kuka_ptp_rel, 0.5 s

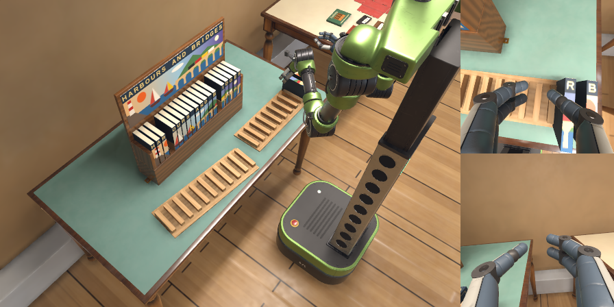R joints 56 -4 89 90 -96 -5, 499 -441 235, 100 -1 0, -1 -100 0, 29, tips 0 -24 146, 12 23 147, -12 22 147. L joints -46 13 93 9 -64 126, 505 -159 170, 44 9 -89, 3 -100 -9, 30, tips 0 24 145, 12 -22 146, -12 -23 146. Torso joints 717. Base. Camera -188 1138 1480, 37 -46 -80, -78 -63 0

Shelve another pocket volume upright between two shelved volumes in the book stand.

R: PTP_REL {A1 -0.04, A2 -0.13, A3 0.22, A4 -0.01, A5 0.04, A6 0.04}
R: GRIP(29.3)
L: PTP_REL {A1 -0.33, A2 9.18, A3 -14.66, A4 6.60, A5 -1.03, A6 1.70}
L: GRIP(30.2)
